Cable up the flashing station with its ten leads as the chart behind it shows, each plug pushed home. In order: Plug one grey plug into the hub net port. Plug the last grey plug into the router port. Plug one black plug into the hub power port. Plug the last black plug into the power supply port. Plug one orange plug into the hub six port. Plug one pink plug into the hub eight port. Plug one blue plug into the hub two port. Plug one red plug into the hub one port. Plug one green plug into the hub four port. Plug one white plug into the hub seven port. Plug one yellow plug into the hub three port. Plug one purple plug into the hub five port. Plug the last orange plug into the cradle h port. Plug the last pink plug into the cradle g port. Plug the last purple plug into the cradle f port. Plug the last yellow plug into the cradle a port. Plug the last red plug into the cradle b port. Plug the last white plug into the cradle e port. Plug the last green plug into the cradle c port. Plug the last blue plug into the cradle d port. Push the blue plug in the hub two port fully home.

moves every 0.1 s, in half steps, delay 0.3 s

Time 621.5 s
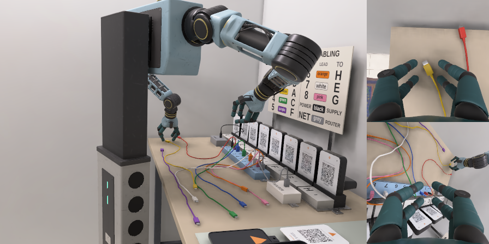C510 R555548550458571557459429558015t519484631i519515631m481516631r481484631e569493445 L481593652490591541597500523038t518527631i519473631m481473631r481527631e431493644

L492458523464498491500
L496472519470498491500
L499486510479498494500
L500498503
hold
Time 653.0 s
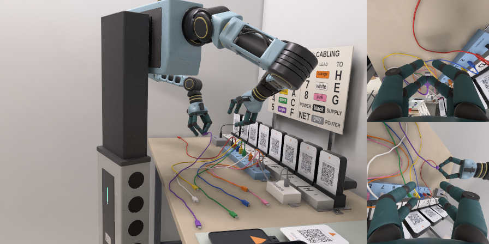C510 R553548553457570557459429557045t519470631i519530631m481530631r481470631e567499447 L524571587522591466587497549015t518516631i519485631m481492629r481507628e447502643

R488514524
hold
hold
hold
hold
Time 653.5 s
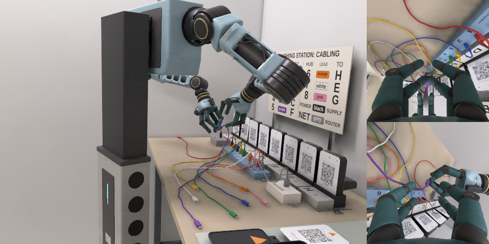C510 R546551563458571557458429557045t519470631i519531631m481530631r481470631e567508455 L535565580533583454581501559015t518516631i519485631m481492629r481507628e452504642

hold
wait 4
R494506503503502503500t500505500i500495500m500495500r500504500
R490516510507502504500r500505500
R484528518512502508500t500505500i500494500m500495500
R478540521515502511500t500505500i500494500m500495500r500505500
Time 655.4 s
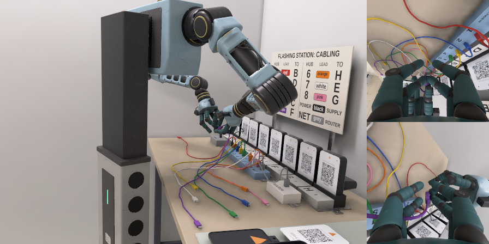C510 R538562569454560565466420549012t519486631i519514631m481515631r481482631e561516457 L535565580533582454581500559015t518516631i519485631m481492629r481507628e452504642

Rt500505500i500494500m500494500r500504501
Rt500505500m500500499r500504501
Rt500503498i500494497m500494497r500505498
R497500500501500501500t500505497i500491495m500490495r500508496
Rt500502498i500495497m500493498r500504497
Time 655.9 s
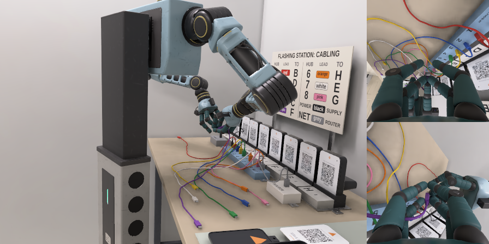C510 R538562568454560565465420549000t519492632i519506632m481509632r481487632e561516457 L535565580533582454581500559015t518516631i519485631m481492629r481507628e452504642

Rm500494498
hold
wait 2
Lm500508496r500492496
Lm500501500r500501500
Rt500502499i500496498 Lt500502500i500498500m500498500r500502500
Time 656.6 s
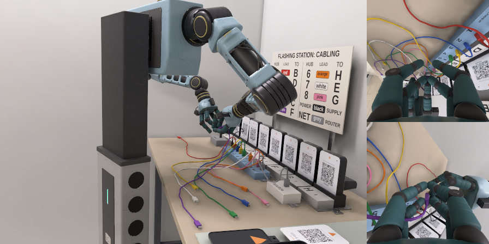C510 R537562569453559566466420549000t519493631i519506631m481509631r481487631e560516457 L535565580533582454581500559015t518516631i519485631m481492629r481507628e452504642

Lt500505500i500495500m500495500r500505500
Lt500511500i500489500m500486501r500514501
Li500490500m500484502r500516502
R499498499t500502499 Lm500487502r500514502
Ri500497498 Li500496500m500492501
Lr500505501
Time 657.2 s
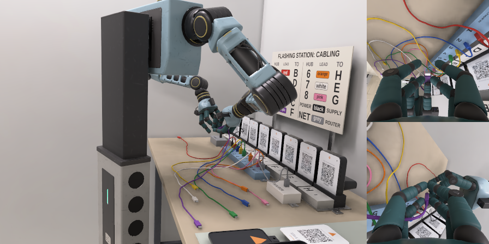C510 R537562569453559566466420549000t519493631i519505631m481508631r481487631e560516457 L535565580533582454581500559028t518523631i519478631m481484629r481515629e452504642

Lm500497500
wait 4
L496498502
L493494507
L486486515
L480478525
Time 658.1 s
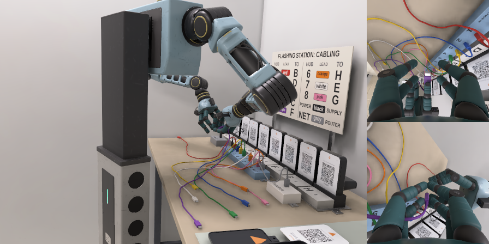C510 R537562569453559566466420549000t519493630i519506630m481508631r481487631e560516457 L535565580533582454581500559038t518527631i519473631m481473631r481527631e452504642

R500500497497502497500 L483482533500498500500
R503500497491504495500 L493494543501496501500
R508498494483506492500 L516518548504492504500
R518498492473510488500 L543544554509488505500
R525498491467514486500 L557558550510486507500
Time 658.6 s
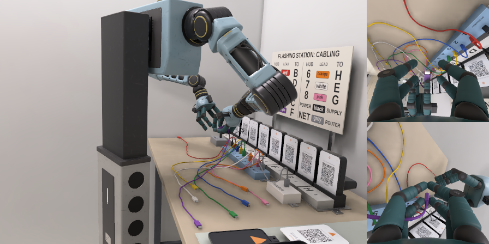C510 R538562568454560565466420550000t519493630i519506630m481508631r481487631e560516457 L533562584533582454581500559038t518527631i519473631m481473631r481527631e448502644

R528498491463518481500 L555558543509486505500
R528498491460518482500 L538542530507490504500
R527498489460518482500 L520524516
R527498489460518482500
R528498491458518480500 L500502500
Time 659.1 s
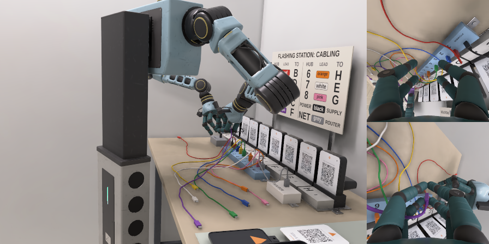C510 R542562567465576555464435567000t519493630i519506630m481508631r481487631e563515459 L541571594533586460576501565038t518527631i519473631m481473631r481527631e453504642

R528498491458520480500
R528500491458518480500
R528500491458518480500
R528500491460518482500
R528502491460518482500t500511494i500482490m500481490r500520491
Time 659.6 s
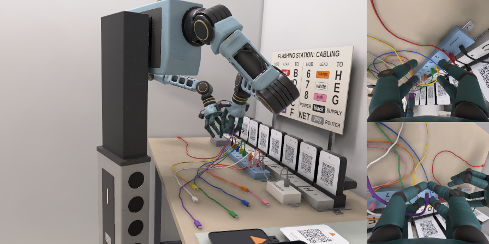C510 R548563564481592534468461586000t519493630i519506630m481508631r481487631e566517468 L543573596533586462575500566038t518527631i519473631m481473631r481527631e455505642

R528506491461518483500t500521488i500468478m500468478r500533480
R527524492466514484500t500526483i500463470m500462470r500539472
R527550495476510488500t500525484
R525574496484506491500
R525582499
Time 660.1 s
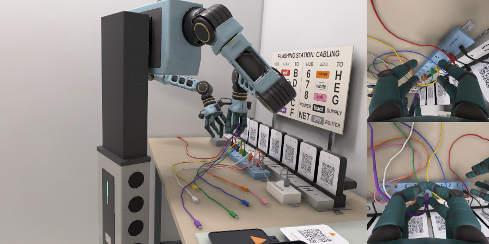C510 R555564562496599509476490597000t519494629i519504630m481507631r481488630e568518481 L543573596534586462575500566038t518527631i519473631m481473631r481527631e455505642

R524574501
R521558504
R516538504
R511522502
R507512501
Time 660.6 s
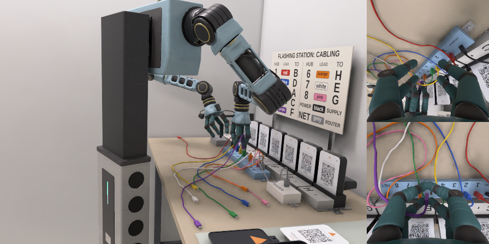C510 R560577562500600499480501598000t519495629i519504630m481507630r481488630e567520486 L543573596534586462575500566038t518527631i519473631m481473631r481527631e455505642

hold
hold
hold
hold
R500500500
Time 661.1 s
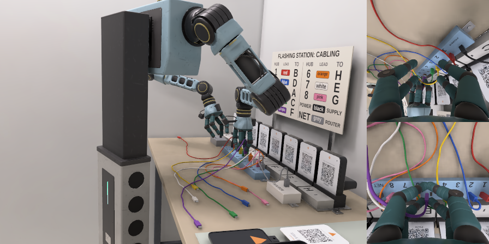C510 R562582563501600500479500598000t519495629i519504630m481507630r481488630e566520486 L543573596534586462575500566038t518527631i519473631m481473631r481527631e455505642

R501500501499500501500
R504502504499498501500
R504502507497498503500
R506504508499496504500
R506504511
R509504511500496503500
R507504510499496501500
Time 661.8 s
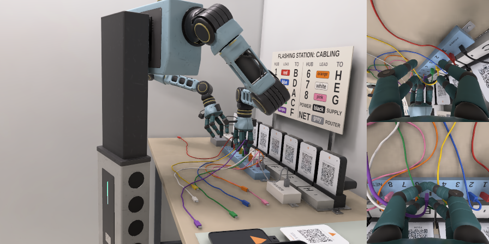C510 R563582563500600499479501598000t519495629i519504630m481507630r481488630e566520487 L543573596534586462575500566038t518527631i519473631m481473631r481527631e455505642

R506504508497498503500
R503506506
R503508503
R500510500
R499510499
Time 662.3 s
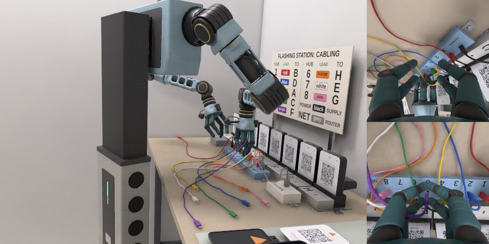C510 R564583566497600498476502597000t519495629i519504630m481507630r481488630e566520490 L543573596534586462575500566038t518527631i519473631m481473631r481527631e455505642

R499510499
R499510499
hold
R499504499
hold
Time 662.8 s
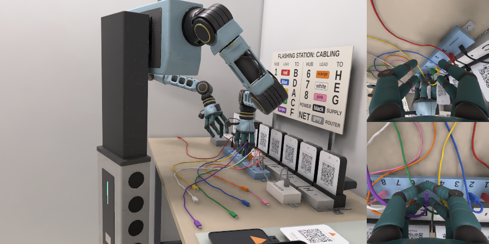C510 R565585566497600497477502597000t519495629i519504630m481507630r481488630e566520491 L543573596534586462575500566038t518527631i519473631m481473631r481527631e455505642

hold
R499502499
R499504499
R499508499500498500500
R499510499
R499514499
R499516499
R499520499
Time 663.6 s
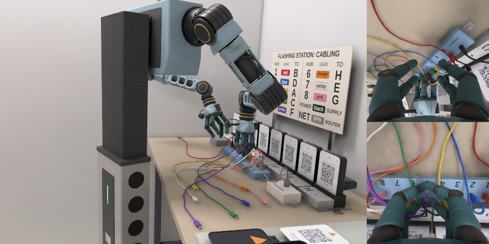C510 R565586566497600498476502597000t519495629i519504630m481506630r481488630e566521491 L543573596534586462575500566038t518527631i519473631m481473631r481527631e455505642

R499520499
R499522499
R499522499
R499518499
hold
